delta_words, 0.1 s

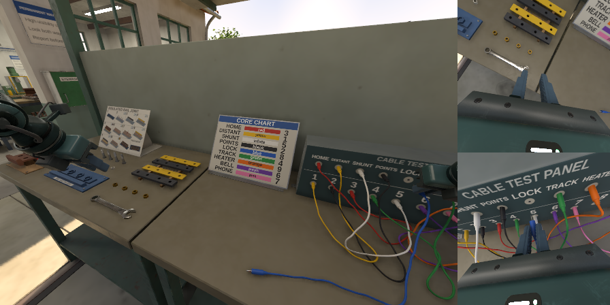R 544 289 360, 27 76 60, 92 -1 -40, 11. L -355 222 375, 8 81 58, 99 -1 -13, 26. Base. Camera 464, 0 43 90, 100 0 0

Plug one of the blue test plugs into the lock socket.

R right 5 down 1 away 9 close 10 B500500500
